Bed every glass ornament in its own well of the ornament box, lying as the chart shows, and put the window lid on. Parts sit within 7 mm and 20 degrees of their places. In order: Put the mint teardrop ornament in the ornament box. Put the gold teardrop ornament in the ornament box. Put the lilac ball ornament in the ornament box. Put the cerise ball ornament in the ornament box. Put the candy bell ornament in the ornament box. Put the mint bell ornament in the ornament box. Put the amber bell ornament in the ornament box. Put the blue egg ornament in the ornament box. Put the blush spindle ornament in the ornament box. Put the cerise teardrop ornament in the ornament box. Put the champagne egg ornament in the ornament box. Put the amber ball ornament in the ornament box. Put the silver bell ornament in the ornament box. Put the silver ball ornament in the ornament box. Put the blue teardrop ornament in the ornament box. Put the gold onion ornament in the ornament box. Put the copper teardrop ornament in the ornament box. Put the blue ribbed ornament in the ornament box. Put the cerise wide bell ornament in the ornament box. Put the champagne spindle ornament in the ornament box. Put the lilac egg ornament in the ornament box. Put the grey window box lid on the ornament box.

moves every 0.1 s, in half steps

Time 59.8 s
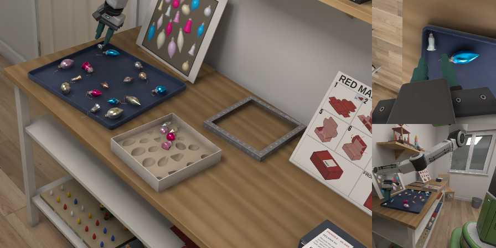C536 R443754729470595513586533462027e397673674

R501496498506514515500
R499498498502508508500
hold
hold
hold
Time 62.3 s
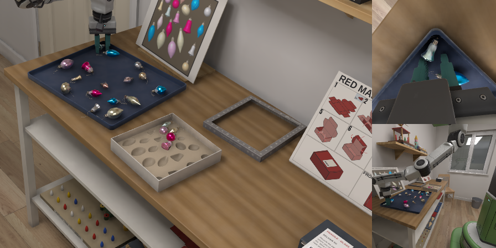C536 R444766729500600500598500520026e394682667

R508498498
R499496498
R498486499
R498472499
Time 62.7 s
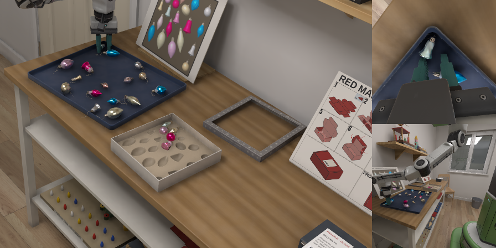C536 R445764729500600500598500520026e394682667

R498456501500504500500e477486508
R498450501500508500500
R495464504500522500500
R491484505500536500506
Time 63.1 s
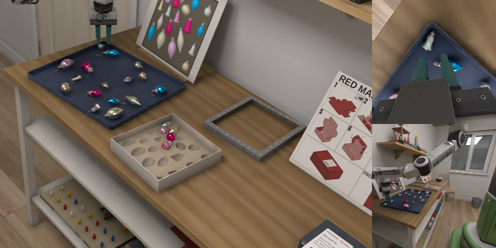C536 R444756729500600500599500513026e389680669

R489498505500546500500
R489500505500546500500
R491500505500536500500
R495498504500524500500
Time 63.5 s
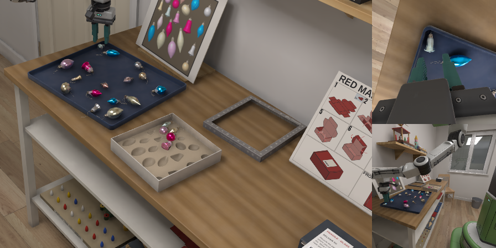C536 R442756730500600500598500482032e388678669

R498498501500512500500
R500498500500504500497
R500500500500500500496
hold
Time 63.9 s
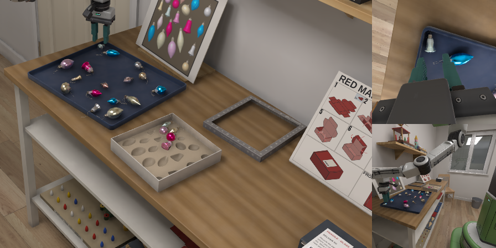C536 R442756730500600500597500477029e388678669

hold
hold
hold
R501498498502504508500
R503496497504508515500
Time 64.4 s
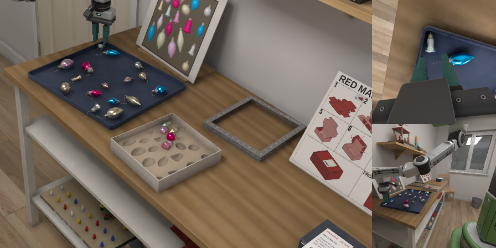C536 R442755730497600501597503475028e389678670

R505494496507512527500
R503494497510516535500
R505492496512518534500
R503494497510514530500e533480516
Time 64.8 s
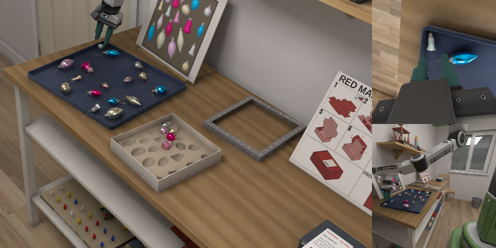C536 R443754729475596510590527466028e395675673

R500506500509510525500
R495520504507508517500
R487534504
R485540504501502502497
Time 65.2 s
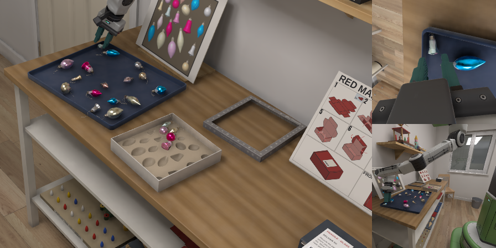C536 R441759730466593515585537463028e400674674

R487534504500500500496
R493522504
R495508504
R498502501
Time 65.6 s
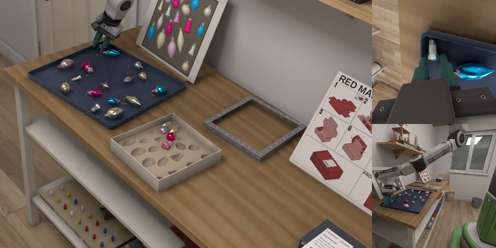C536 R440763731466593515585537463024e402675672

R499500498500500500497
hold
hold
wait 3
R511468495
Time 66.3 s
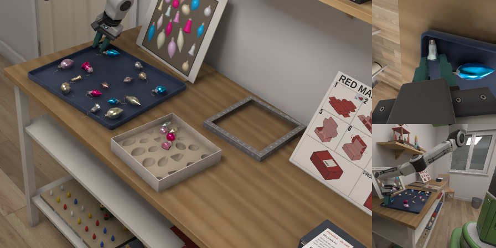C536 R440763731466593515585537463022e401676672

R523438487
R534422474500502500500
R539430454498502499500e480482510
R547450423496504495500e477498498
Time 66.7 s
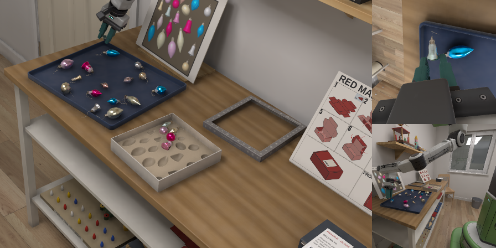C536 R446750725467593515585537462022e397672674

R550472395496506493500e475516486
R551490378495508491500e481532478
R551498376495508491500e487534477
R550502374495508491500e497536476
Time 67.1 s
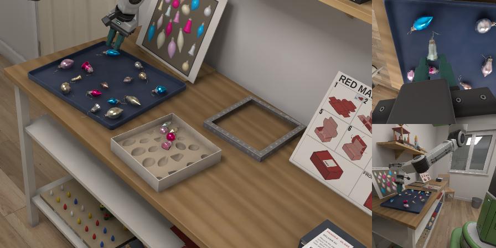C536 R456746702473595514585530457022e393677671

R550502372493508491500e506536476
R550502374493508491500e513536473
R550502374493508491500e520536474
R550500374493508491500e526532474
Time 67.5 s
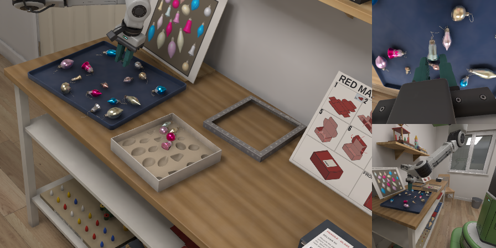C536 R467746675480597512584523450022e395685665

R548500375493508491500e534516488
R548500375493508491500e541510491
R548502375493508491500e546516487
R550500374493508491500e555510489
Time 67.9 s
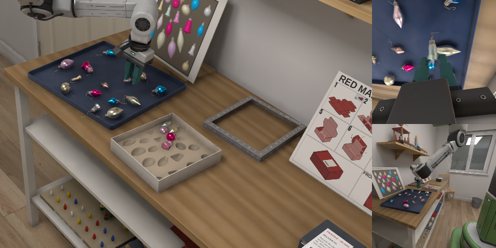C536 R477746648487599509582516445022e404688662

R550500374493508491500e562512485
R549500376493508491500e562520470
R548500373493508491500e561528458
R548500375493508491500e564528453
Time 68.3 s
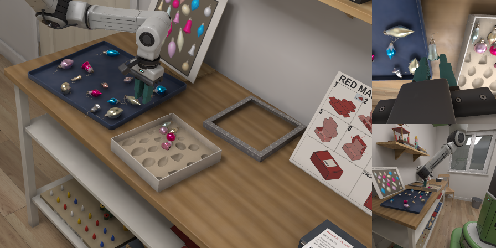C536 R487746622493600505579509439022e417692656

R549500376493508491500e565526451
R542504391493508491500e558520453
R536508411494506493500e545516459
R523512442495504495500e527512470
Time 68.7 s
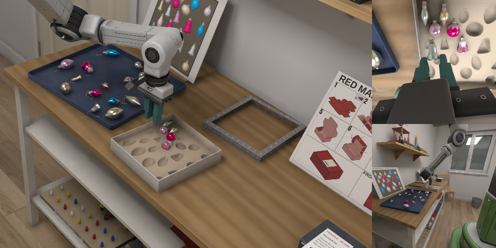C536 R496747599499600501576502435022e429697647

R513514465e514508482
R505510488
R501504498
hold
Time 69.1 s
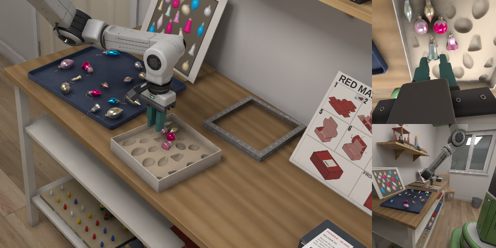C536 R497749594500600500576500434022e431698644

hold
hold
hold
R500512500500494500500
R500528500500490500500
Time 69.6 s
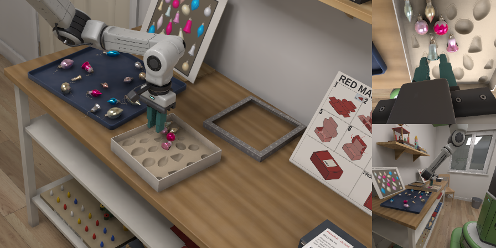C536 R498751594500600500577500437022e431698644

R500544500
R500552500
R500542500
R500526500499498498504
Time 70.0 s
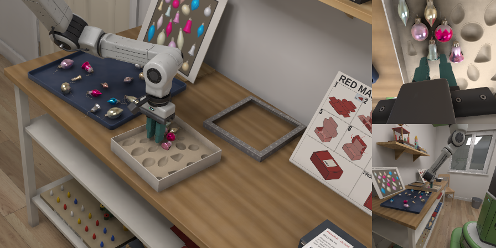C536 R498760594500600500578500438022e429701641

hold
R500502500500500500500
R500500500
hold
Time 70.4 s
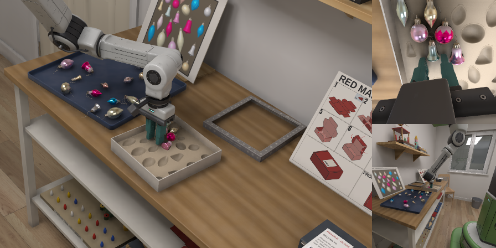C536 R498761594500600500579500438026e428701640

hold
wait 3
R500462500
R497430503e512482522
R484426519502502499500
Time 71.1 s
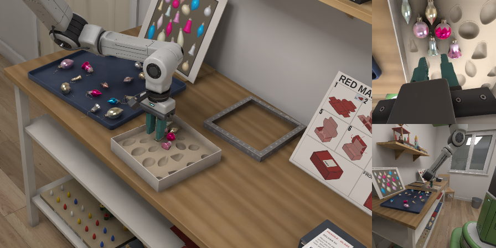C536 R497754595500600500579500438026e429700643

R469446538500506500503
R448466566500510500500
R430482590500514500500e413476561
R421494599501516502500e400466565
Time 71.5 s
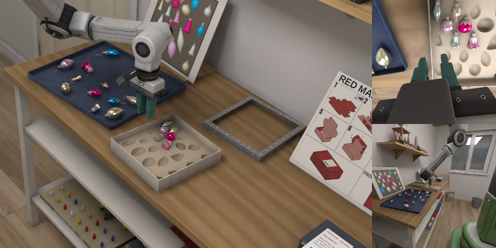C536 R487746608501600500574499433026e418696653

R420500601501516502503e396460558
R420500599501514502500e394456550
R418500602500514500497e394450544
R420500601500516500500
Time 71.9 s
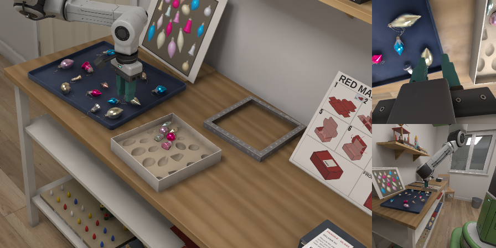C536 R471746629501600500566500425029e395686664

R420500601501516502500
R421500599501514502500
R420500599501514502500
R420498601500514500500
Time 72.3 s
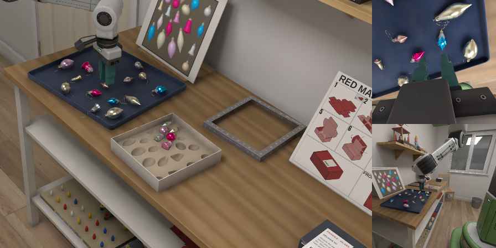C536 R454746650500600500558500418026e374675668

R422500600500516500500
R421504599500516500500
R424510594500514500497e442454493
R436526578500512500497
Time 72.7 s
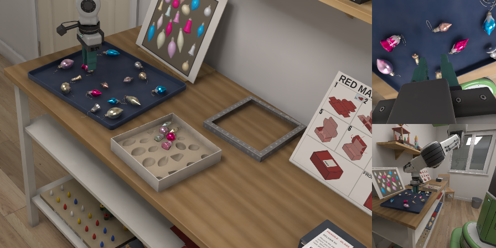C536 R438747671500600500549500413026e358664667

R456540558500508500497
R477540529500504500497
R492530508
R500516500
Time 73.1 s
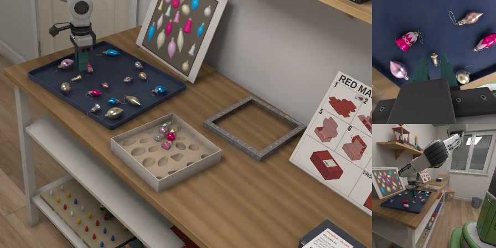C536 R432755679500600500545499411023e356665665

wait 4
R500500500
hold
hold
hold
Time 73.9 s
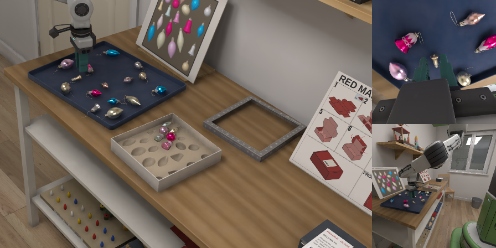C536 R432755679500600500545500411023e356665665

R501512502500498500500
R499524502500496500500
R501534502500496500500
R500538500501498502497
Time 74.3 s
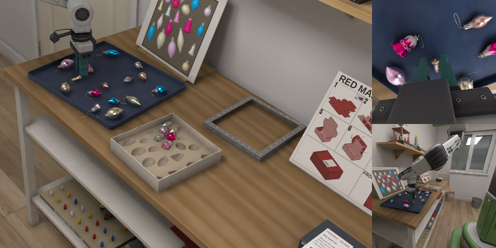C536 R432761679500600500547500412023e357668664

R500532500501500502496
R500520500500500500500
R498508501
hold
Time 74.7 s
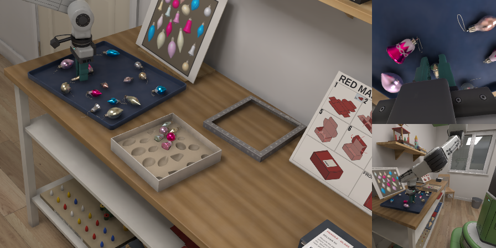C536 R432765679500600500547500412019e359670664

R500500500500500500497
hold
hold
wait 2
R500468500
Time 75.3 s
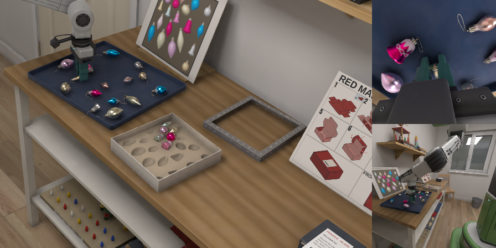C536 R432765679500600500547500412018e359670664

R501438498500502500500
R509424487500512500500e489456520
R520432474500526500500e503456526
R539452452500550500500
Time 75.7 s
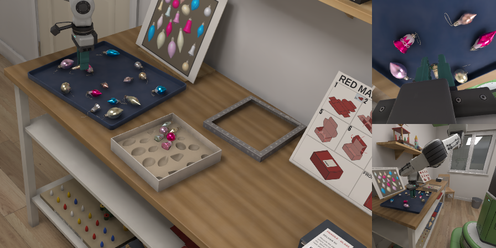C536 R434751677500600500539500408018e357663667

R554474433500568500500
R563490420500578500500
R563496420500582500500
R563500420500582500500
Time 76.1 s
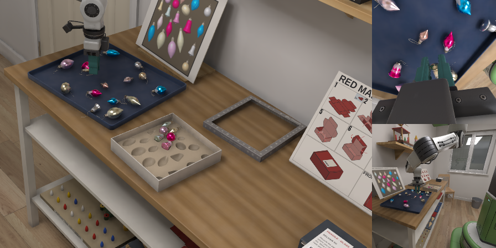C536 R446748661500600500486500401018e369660674

R563500420500582500500
R563500420500582500500e606492529
R563500420500582500500
R565498420500582500500
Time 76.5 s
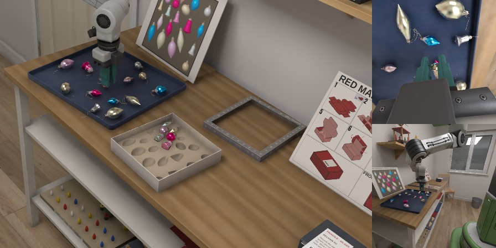C536 R459748645500600501432500427018e391658680

R563498420498580501500
R563500420498580501500
R563500420500580500500
R563500420500582500500
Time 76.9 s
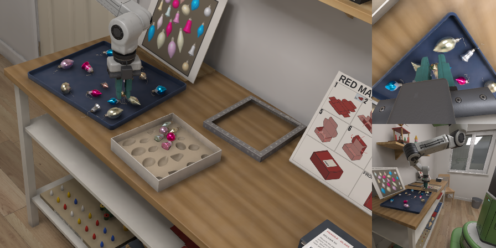C536 R472748628500600500403500477018e416658680

R563498420500582500500
R563500420499582498500
R562500423499578498500e611486459
R554504431500570500500
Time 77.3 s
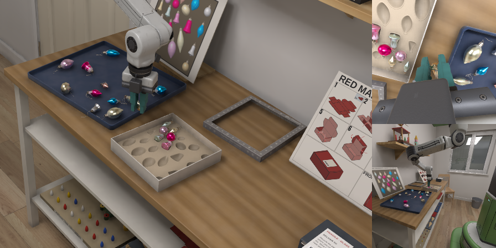C536 R485748611500600500407500536018e441656672

R545506444500558500500
R531512460498540501500
R517514479500522500500
R506510492500508500500
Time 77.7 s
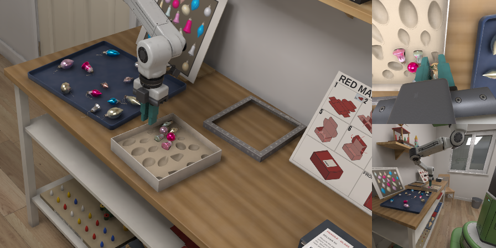C536 R492750602499600500422499563018e453657665

R501502498499502498500
hold
hold
hold
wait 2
